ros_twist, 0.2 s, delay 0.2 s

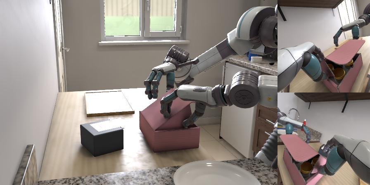R 702 -33 132, 31 41 -86, 83 32 45, 62, tips 22 17 153, 29 100 155, 6 100 154. L 728 152 116, 16 -50 -85, -69 56 -46, 50, tips 20 -24 153, 30 -96 155, 6 -93 154. Base. Camera 1194 947 445, -36 -89 -26, -93 38 0

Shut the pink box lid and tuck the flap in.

right_twist: {linear: {x: -0.073, y: 0.000, z: 0.208}, angular: {x: 0.00, y: 0.00, z: 0.00}}
right_gripper: {position: 0.065}
right_thumb: {thumb_x: -0.007, thumb_y: 0.004, thumb_z: 0.000}
right_index: {index_x: 0.000, index_y: 0.000, index_z: 0.000}
right_middle: {middle_x: 0.000, middle_y: 0.000, middle_z: 0.000}
left_twist: {linear: {x: 0.000, y: 0.000, z: 0.000}, angular: {x: 0.00, y: 0.00, z: 0.00}}
left_gripper: {position: 0.054}
left_thumb: {thumb_x: 0.004, thumb_y: 0.006, thumb_z: 0.000}
left_index: {index_x: 0.000, index_y: 0.000, index_z: 0.000}
left_middle: {middle_x: 0.000, middle_y: 0.000, middle_z: 0.000}
cmd_vel: {linear: {x: 0.000, y: 0.000}, angular: {z: 0.00}}
